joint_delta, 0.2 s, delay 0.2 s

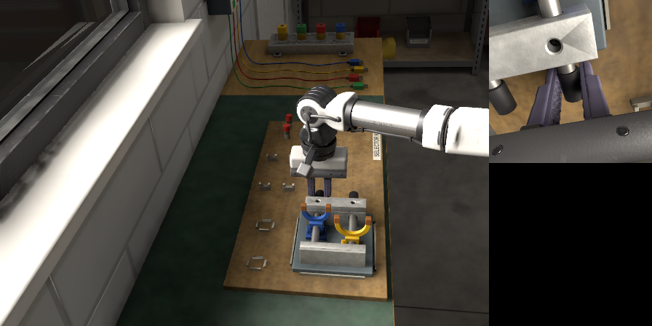R joints -83 103 90 104 78 87 66, 667 247 46, 0 0 -100, 100 5 0, 19. Torso joints 544. Camera 548 1147 782, 24 -79 -57, -97 -23 -9

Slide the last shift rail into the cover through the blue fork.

R500500500500500500500516
